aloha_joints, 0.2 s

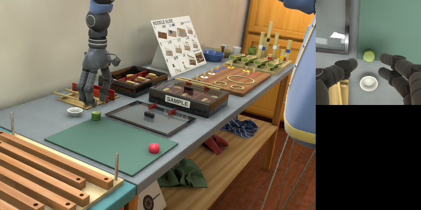R joints 103 15 -111 94 -71 11 88, 777 32 85, 0 0 -100, 17 99 0, 41, tips 0 -32 176, 15 31 178, -15 31 178. Torso joints 658. Camera 197 1079 520, 30 -89 -35, -93 -35 8
[1.794, 0.258, -1.944, 1.635, -1.244, 0.192, 1.537, 0.27, 0.000, -0.032, 0.176, 0.015, 0.031, 0.178, -0.015, 0.031, 0.178, 0.658]

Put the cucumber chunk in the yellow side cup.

[1.780, 0.258, -1.947, 1.636, -1.237, 0.178, 1.538, 0.27, 0.000, -0.032, 0.176, 0.015, 0.031, 0.178, -0.015, 0.032, 0.178, 0.658]
